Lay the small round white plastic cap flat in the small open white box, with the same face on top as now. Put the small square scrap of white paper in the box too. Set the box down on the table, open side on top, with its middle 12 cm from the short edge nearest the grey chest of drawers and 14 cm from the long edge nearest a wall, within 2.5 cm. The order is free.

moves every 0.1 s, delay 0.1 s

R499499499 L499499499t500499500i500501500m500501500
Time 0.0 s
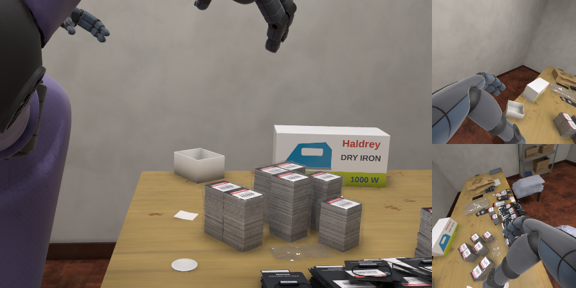C513 R506491384498565576585541467083t517489604i526592607m507592607e465500302 L423492513566564461454494412083t517511604i526408607m507408607e336517534

L501501500t500489501i500512500m500512500
L505506500502501501500
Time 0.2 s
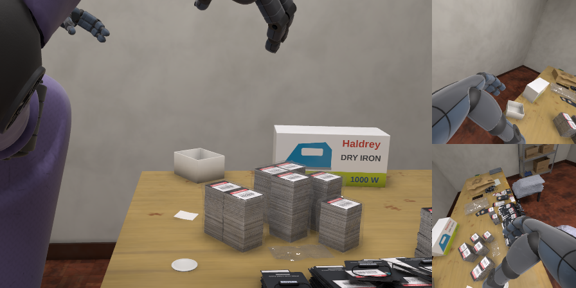C513 R506491384498565576585541467083t517489604i526592607m507592607e465500302 L423492513566564461454494412083t517510604i526409607m507409607e336517534

L511513501504503502500t500485501i500512500m500512500
L518520501505504503500t500487500i500511500m500511500
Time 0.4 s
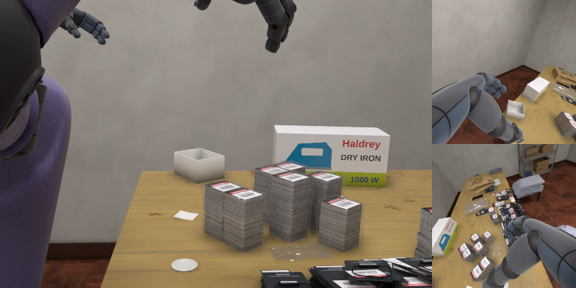C513 R506491384498565576585541467083t517489604i526592607m507592607e465500302 L426495513565566461452496412065t517500605i526419607m507419607e337519534

L525526502507504504500t500487500i500512500m500512500
L529531503508505504500t500487500i500512500m500512500
